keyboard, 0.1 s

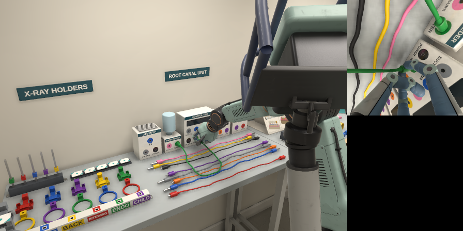R 120 513 994, -27 75 60, -32 -66 68, 20, tips 0 29 102, 12 -1 144, -13 -1 144. Base. Camera 553, -1 36 93, 100 2 0

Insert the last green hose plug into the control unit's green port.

> a1 w3 x15
